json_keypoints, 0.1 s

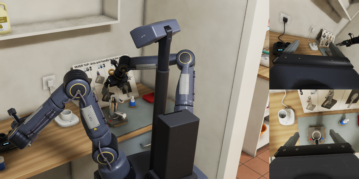R 537 -42 1029, 49 9 -87, 19 -98 0, 110. L 335 448 1091, 93 -36 -7, -31 -86 40, 110. Base. Camera -1034 662 1843, 80 -43 -42, -46 -89 4
{"right": {"points": [478.0, -52.6, 1132.8, 524.4, 22.3, 1028.5, 548.6, -105.5, 1028.6]}, "left": {"points": [223.5, 491.6, 1099.1, 315.0, 391.9, 1116.5, 354.9, 504.3, 1064.6]}, "base": [0.0, 0.0, 0.000]}

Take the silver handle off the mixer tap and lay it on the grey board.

{"right": {"points": [475.7, -54.8, 1136.4, 518.7, 19.5, 1030.3, 541.8, -108.4, 1029.7]}, "left": {"points": [223.6, 491.7, 1098.8, 315.1, 392.0, 1116.3, 355.0, 504.3, 1064.5]}, "base": [0.0, 0.3, 0.000]}
